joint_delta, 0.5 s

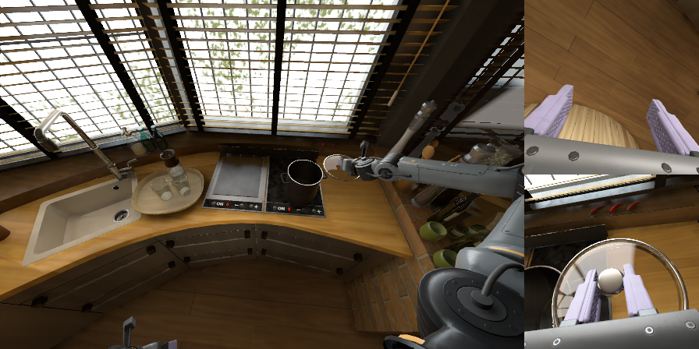R joints 60 106 -93 102 -13 -31 -61, 388 -754 1182, 55 -57 -61, -71 -70 1, 31. L joints -5 -1 -3 107 17 -100 140, 404 230 982, 3 -7 -100, -44 -90 5, 94. Torso joints 646. Base. Head -43 49. Camera 217 -53 1777, 48 -45 -75, -68 -73 0

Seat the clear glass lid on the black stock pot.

R504397554509453454483492
